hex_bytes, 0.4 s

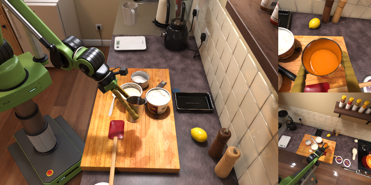R -15 653 544, 60 76 -24, 3 -32 -95, 77. Camera 841, 0 71 70, 100 0 0

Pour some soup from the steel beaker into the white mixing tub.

7C240C60F7057515474AD
